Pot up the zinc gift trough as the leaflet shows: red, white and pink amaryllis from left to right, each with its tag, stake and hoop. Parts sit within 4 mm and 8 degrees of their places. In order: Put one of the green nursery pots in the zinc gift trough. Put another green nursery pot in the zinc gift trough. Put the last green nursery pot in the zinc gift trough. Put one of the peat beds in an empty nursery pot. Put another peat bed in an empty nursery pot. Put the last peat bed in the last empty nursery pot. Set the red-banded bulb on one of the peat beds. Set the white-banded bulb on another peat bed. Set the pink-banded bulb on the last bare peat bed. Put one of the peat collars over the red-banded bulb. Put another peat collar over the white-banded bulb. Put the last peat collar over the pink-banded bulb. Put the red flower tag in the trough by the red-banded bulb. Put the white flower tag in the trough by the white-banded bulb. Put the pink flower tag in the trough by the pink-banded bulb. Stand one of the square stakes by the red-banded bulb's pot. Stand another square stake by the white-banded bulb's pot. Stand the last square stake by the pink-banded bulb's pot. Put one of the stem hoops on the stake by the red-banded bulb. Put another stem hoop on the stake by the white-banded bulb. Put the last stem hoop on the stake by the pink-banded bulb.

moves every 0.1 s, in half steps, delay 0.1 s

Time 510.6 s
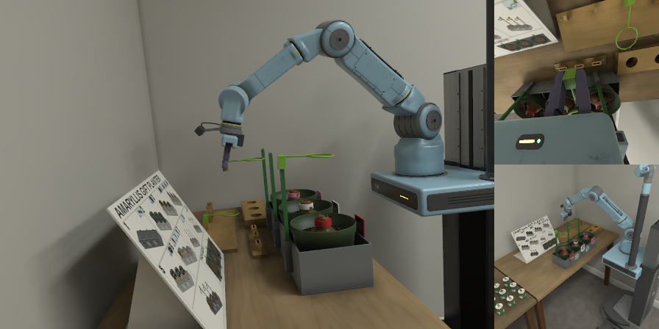C508 R488531492474597498491500600015e577444493

R581446448e581454454
R583450447500500497500e583460455
R581454445e584466457
R572468452e573478457
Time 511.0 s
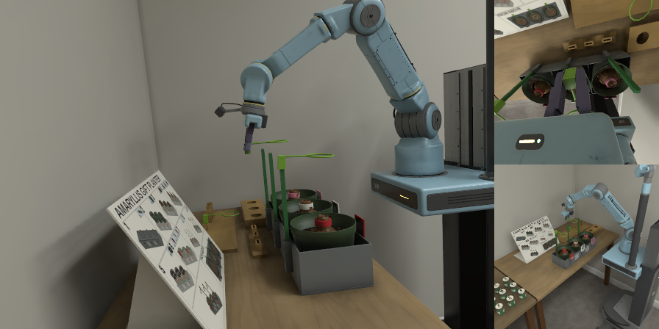C508 R506519480475597497491500600015e595435484

R562486460501500499500e563490458
R541504473e538500467
R520514486e515506479
R507512496e503504489
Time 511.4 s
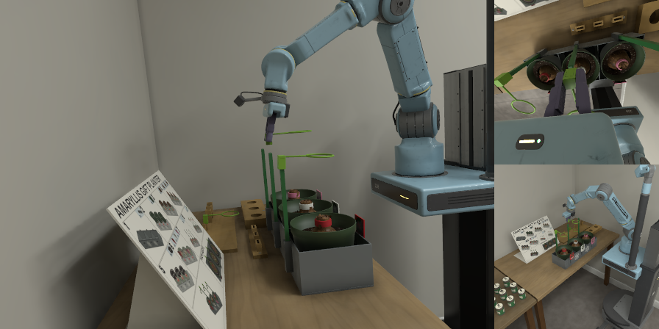C508 R518517473476597498491500600015e604434477

hold
R500500500
hold
hold
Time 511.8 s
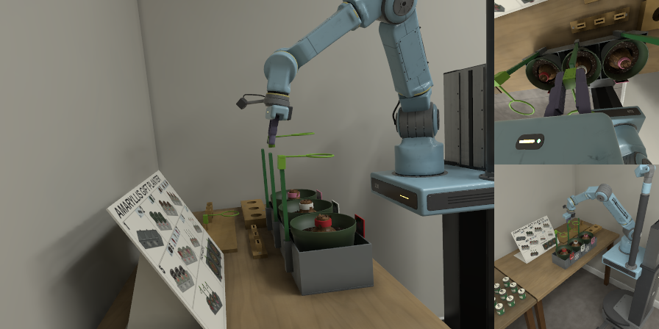C508 R518518472476597498491500600015e604434476

hold
R496506499
R493512499
R493516499
R496520499
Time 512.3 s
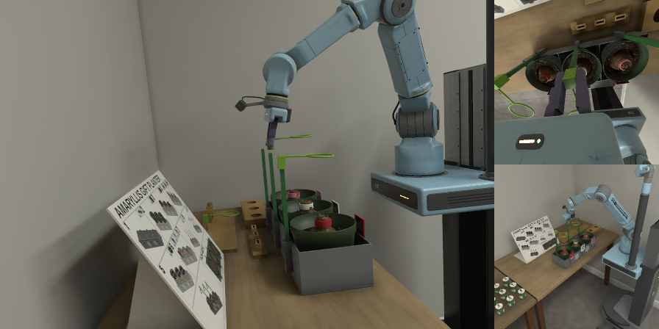C508 R517520472476597498491500600015e603435475

R497520500
R499516501
hold
hold
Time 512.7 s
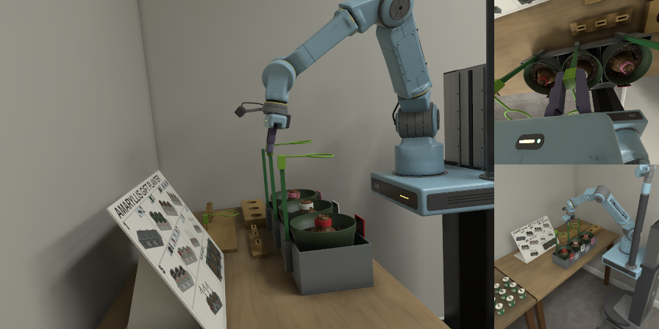C508 R517524472476597498491500600015e601436475

hold
R499508499
R496514499500500503500
R493518499499498504500
R496516499499498504500
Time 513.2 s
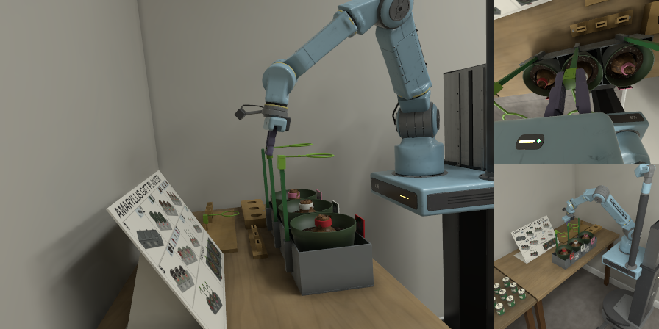C508 R516526472474597498491500600015e600437474

R497510500
hold
R501500501
R504500501499500501500
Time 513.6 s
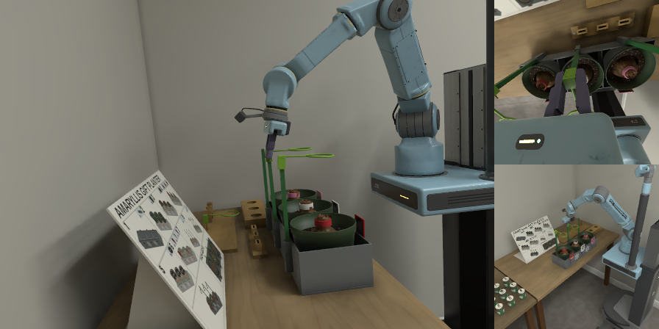C508 R516528472473596497490500600015e600438474

R507500501500500503500
R507500501500500503500
R504498501
R501500501500500500512
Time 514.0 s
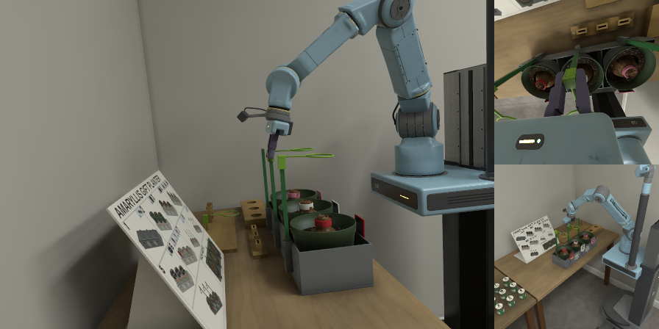C508 R517527472472596497490500600015e601436475

R500500500
hold
hold
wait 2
R501492504
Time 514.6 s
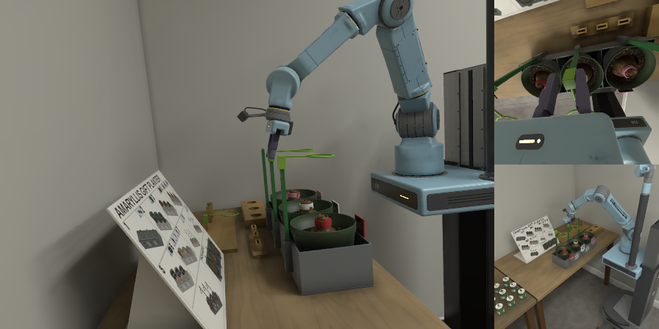C508 R517527472472596497490500600028e601437475

R504480510500500497500
R507460510500500494500
R506446508500500492504
R490450519
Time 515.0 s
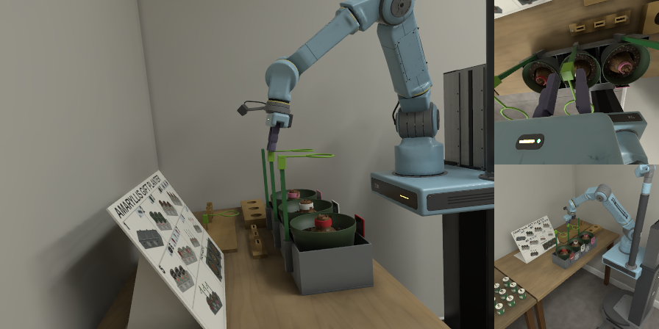C508 R518520474475597497490501600028e604434477

R471470533
R451502550
R440528562
R434546564
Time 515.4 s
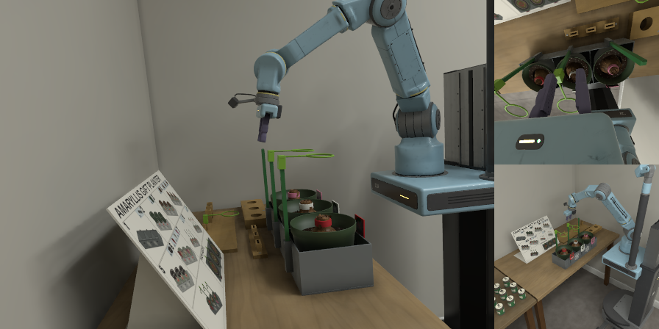C508 R509518484476597497490501600032e595436481

R434556567
R437558564500500503500
R437562564
R439562563
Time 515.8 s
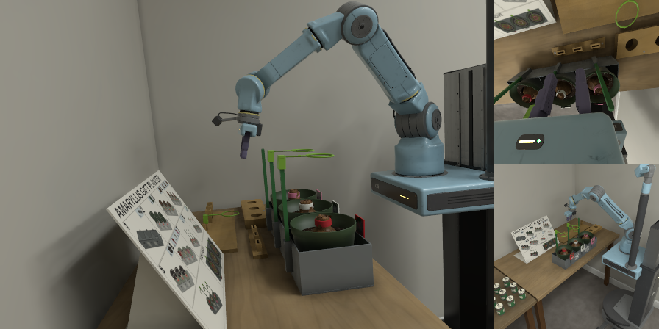C508 R495531499476597497490500600032e579446487

R440562564
R439562566
R439560563
R439562563500500503500
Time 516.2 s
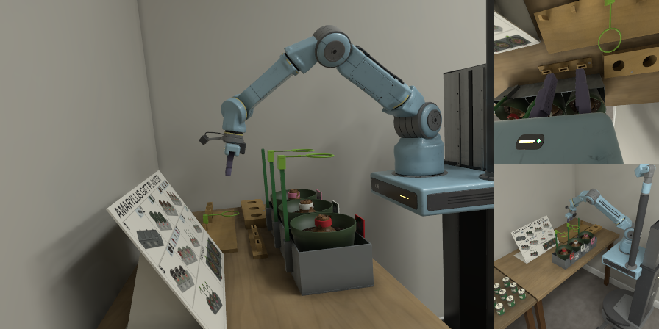C508 R483543511476597497490500600032e567455493

R439562560
R440566562
R443566559
R453560549
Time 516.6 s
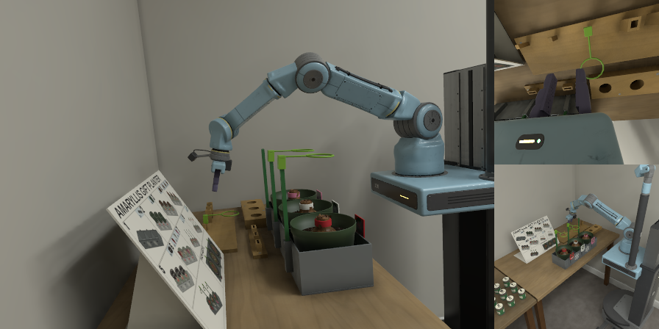C508 R468559526475597497491500600032e552475506

R464554537500500503500
R476540522
R489526511
R496512504
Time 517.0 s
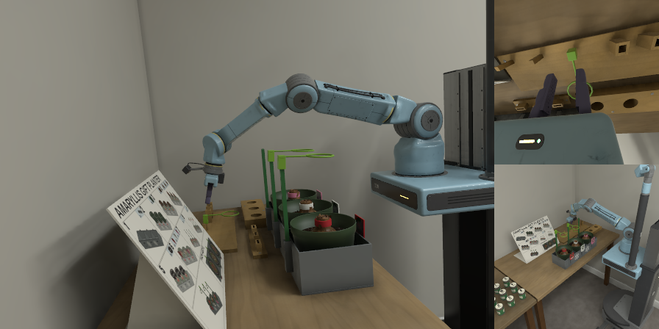C508 R463568532474597497491500600032e547485511

hold
hold
hold
R497508500
R496518501500502500500
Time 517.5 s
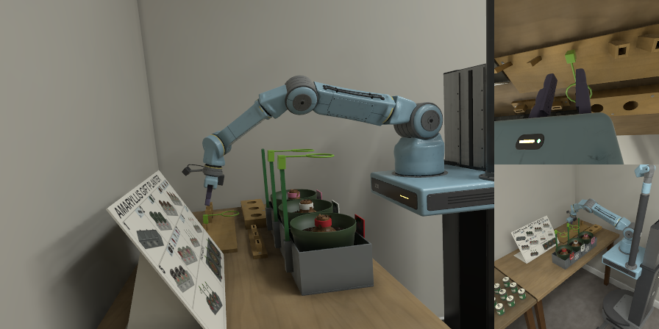C508 R462569532474596497491500600032e546486512

R492536503
R490546502501502501500
R489550497
R489544494500502500500
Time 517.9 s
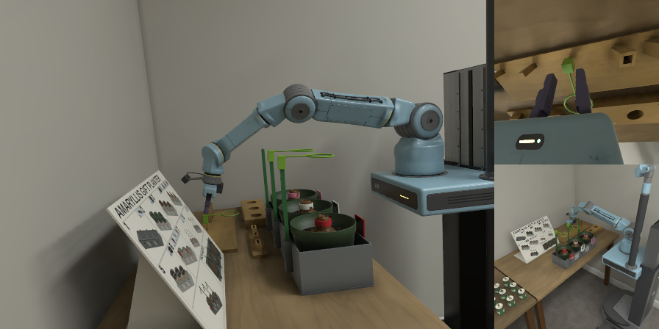C508 R460578532473596498492500600032e544494512

R491534494
R494524494
hold
R499502499
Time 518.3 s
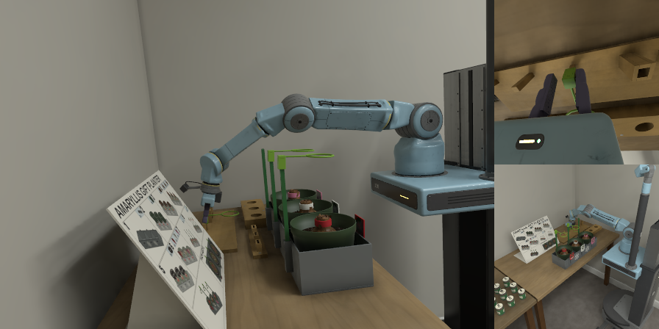C508 R459584531474596498493500600032e543499513

R500500500500500500468
hold
R500500500
hold
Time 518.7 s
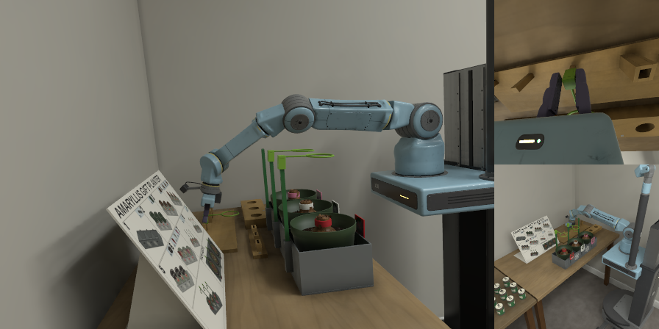C508 R459584531474596498493500600016e543500513

hold
hold
hold
R500494500
R500486500
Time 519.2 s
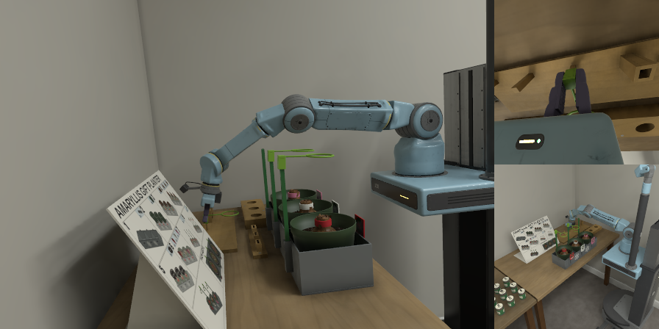C508 R459584531474596498493500600015e543499512

R499472501
R499462501
R499456501
R500458500
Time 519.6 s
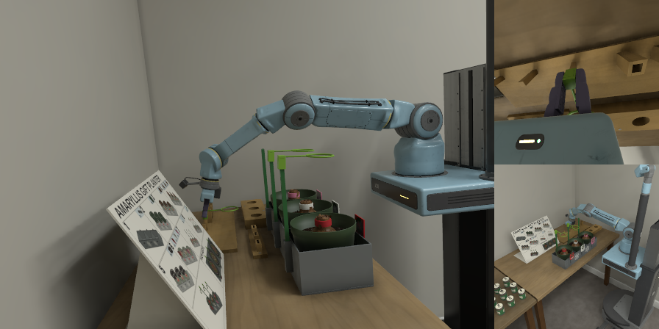C508 R459577531474596498493500600015e544494512

R501470499
R500480500
hold
hold
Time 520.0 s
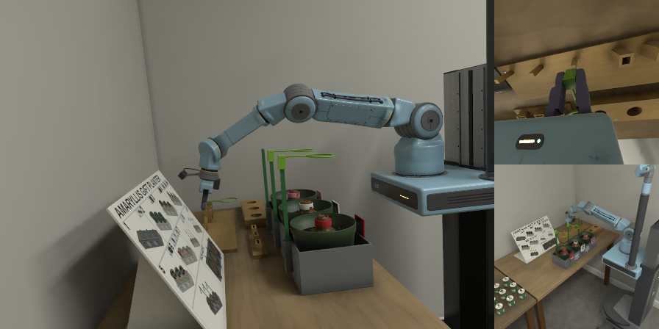C508 R459571531473596498493500600015e545491512

hold
R506492500
R517484500
R531468500
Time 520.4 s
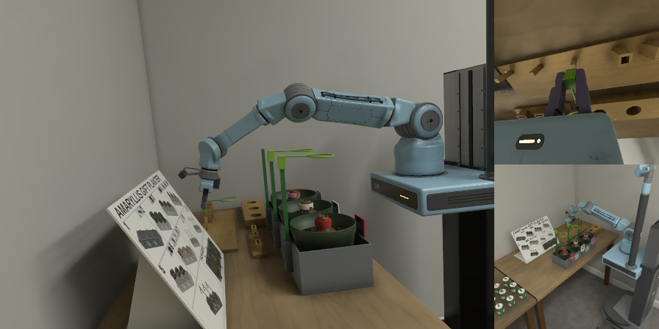C508 R460570531474596498493500600015e546488511

R544456504
R558440504
R568430496
R572424492500498497500
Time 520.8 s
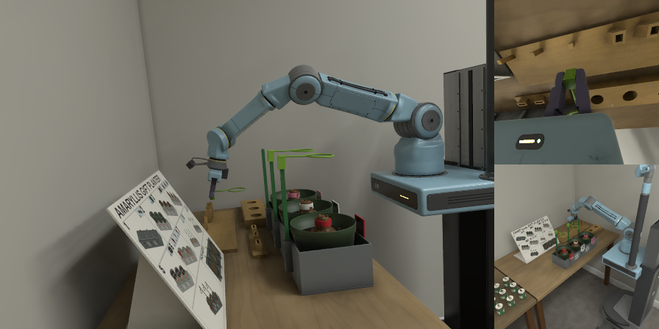C508 R470559532473596498493500600015e554470507

R572422489
R569422486
R569422481
R570422477e571422488
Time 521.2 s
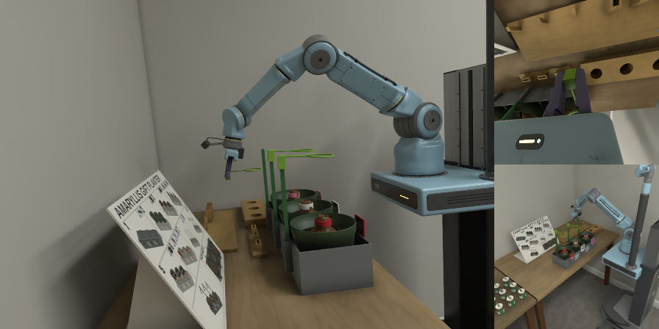C508 R486542529474596498492500600015e567451503

R568422474
R565420468500500497500
R563426461
R562432457
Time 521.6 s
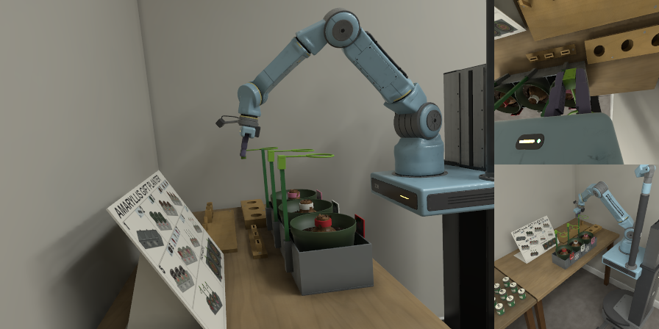C508 R500526522474597498491500600015e584436500

R559442454
R552466456
R539494463
R522512477
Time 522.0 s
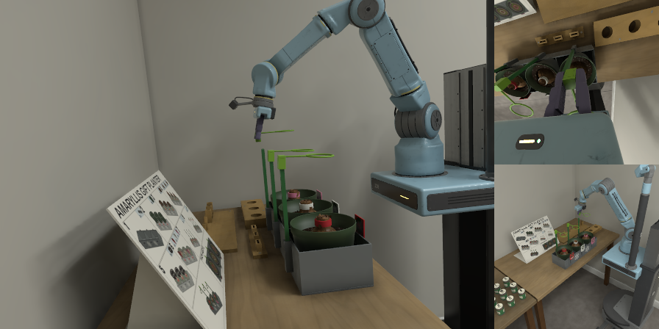C508 R513516513475597498491500600015e597429496

R510518490
R503512497
hold
hold
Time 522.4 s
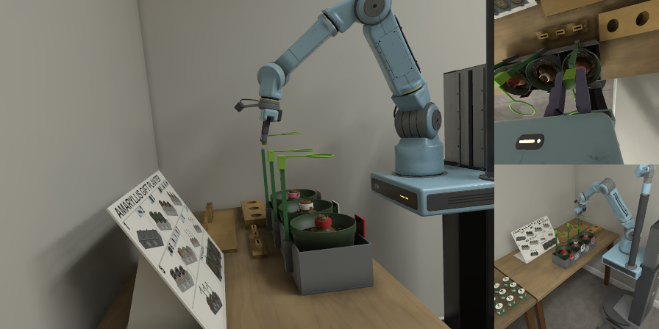C508 R515519511475597498491500600015e597429495

R494504497500498500500
R491510497
R491516497
R493520499
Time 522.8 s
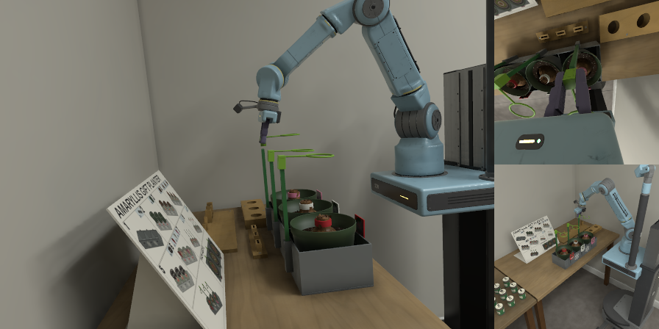C508 R514520510475597498491500600015e596430495

R496518499
R497514500
R500508500
hold
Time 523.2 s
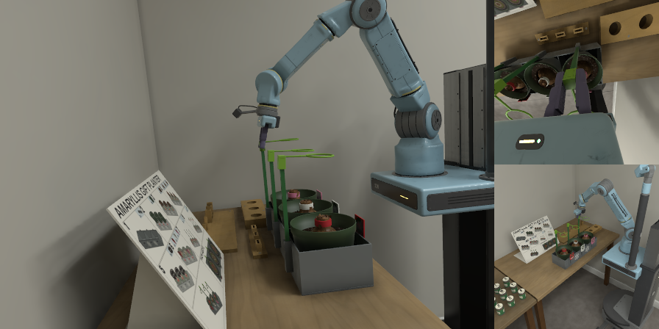C508 R513524510475597498491500600015e593432494

hold
hold
R499506501
R497514500500500503500
R496518501
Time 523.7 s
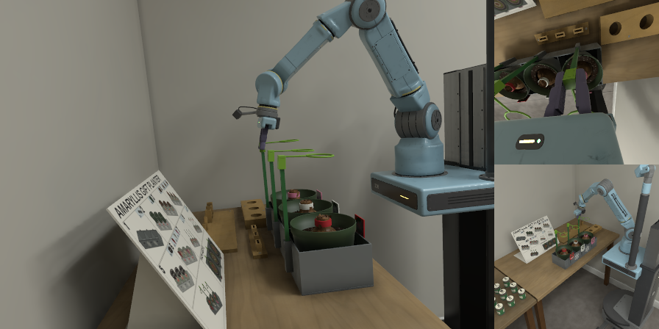C508 R513525510474597498491500600015e592432494

R496516501500500503500
R497508500500500503500
R500502500
R503500500
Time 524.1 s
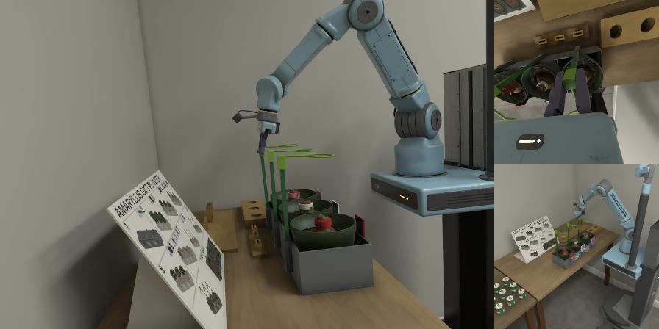C508 R512527510473596498490499600015e591433494

R506500503499500501500
R507500501
R507500501500500503500
hold
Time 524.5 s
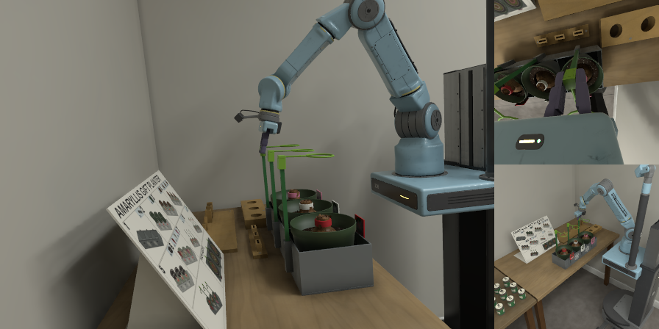C508 R513527510471596497491500600015e592432495

R501500501500500500512
hold
hold
hold
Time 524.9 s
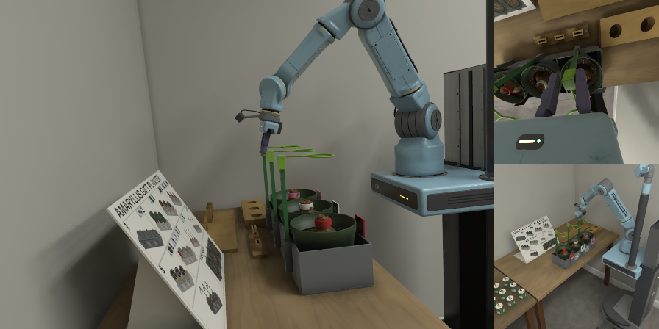C508 R513527511471596497491500600028e593431495

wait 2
R501494504
R503484508500500497500
R509466508501500493500
R510446504501500493540
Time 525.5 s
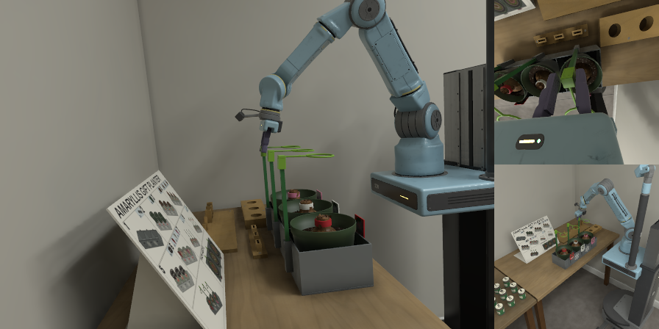C508 R514525512473596498491500600027e594430496

R507426501500500494540
R504414501500500497540
R507418501501500499531
R518430501
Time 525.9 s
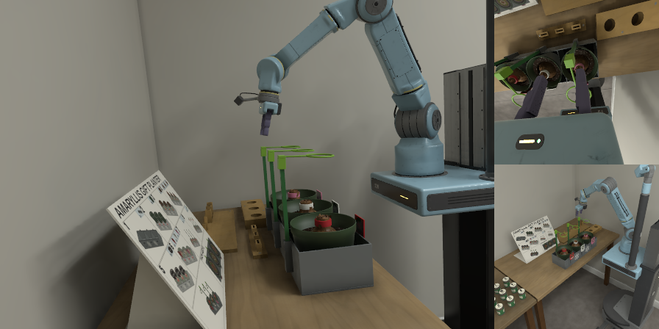C508 R516508512476597498490500600061e602426498

R542450502
R569466506
R586480509
R589490509
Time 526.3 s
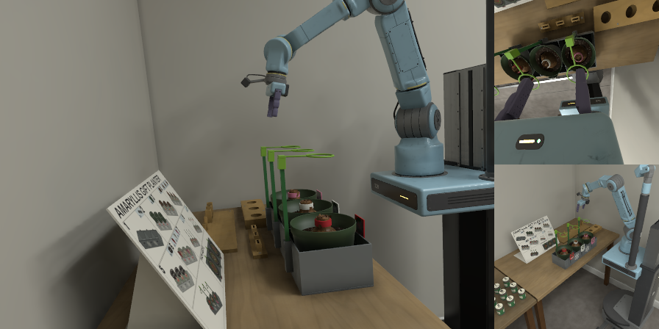C508 R525499513476597498490499600072e612421502

R576494508
R564496506
R542498505
R525498503
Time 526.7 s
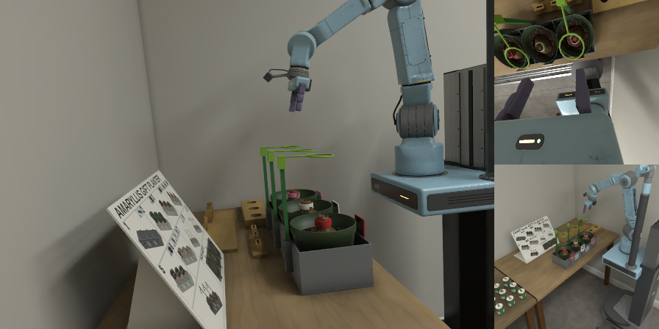C508 R542497515476597498490499600072e628414515

R511498500
hold
R500500500
hold
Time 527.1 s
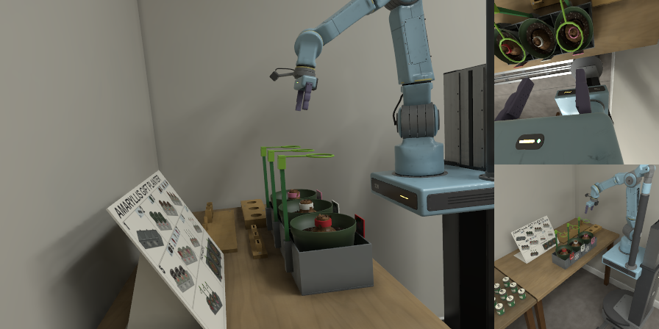C508 R545497515476597498490499600072e632414520

hold
hold
hold
hold
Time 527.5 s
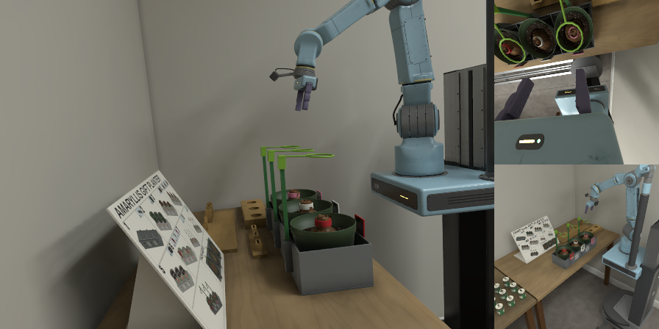C508 R545497515476597498490499600072e631414519

hold
hold
hold
hold
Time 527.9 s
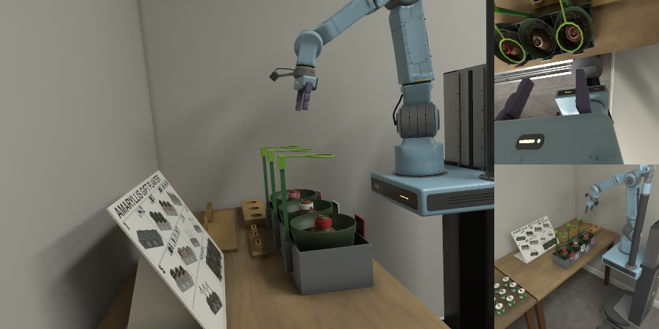C508 R545497515476597498490499600072e631414519

done
